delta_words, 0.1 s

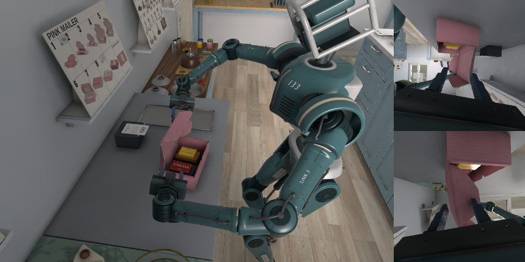R -70 700 958, -4 36 -93, 99 17 2, 54. L -85 698 642, 1 36 93, -98 -16 8, 54. Base. Camera 869, 0 62 78, 100 0 0

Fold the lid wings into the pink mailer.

R away 1 cw 1 close 1 L left 7 away 3 cw 1
